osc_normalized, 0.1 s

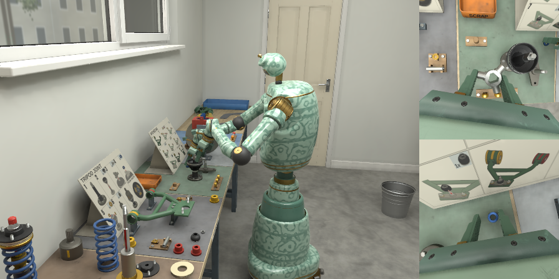R 616 -114 34, 43 -1 -90, -3 -100 -1, 40. L 487 171 172, 37 -10 -92, -25 -97 0, 50. Base. Camera 179 1991 838, 13 -95 -29, -99 -14 0

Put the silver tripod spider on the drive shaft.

[0.000, 0.000, 0.000, 0.000, 0.000, 0.000, 0.28, 0.021, -0.120, 0.058, -0.002, -0.005, -0.121, 0.32, 0.000, 0.000, 0.000]
